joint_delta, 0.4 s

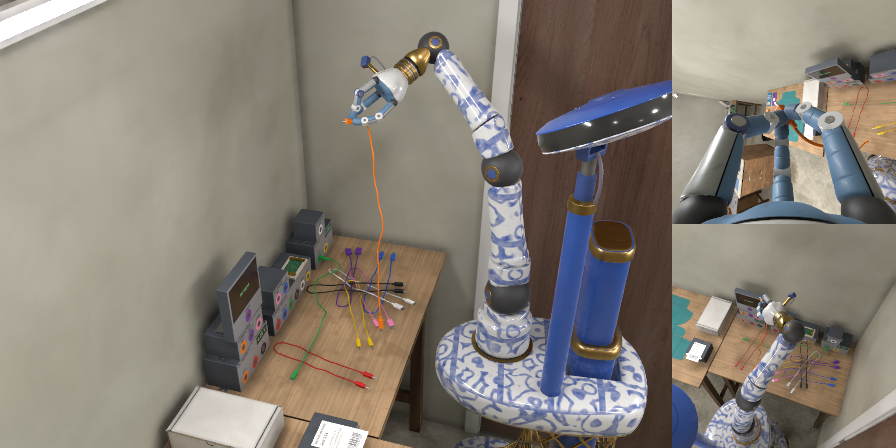R joints 68 5 37 45 55 99 133, 447 -19 1521, 66 58 -48, -36 -32 -88, 1, tips 0 -3 142, 11 3 146, -11 2 146. Torso joints 507. Base. Camera 140 1453 2189, 20 -82 -54, -98 -21 -4

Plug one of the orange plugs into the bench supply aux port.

R414491545477466536527501t500507496i480492487m520492487 B500500500
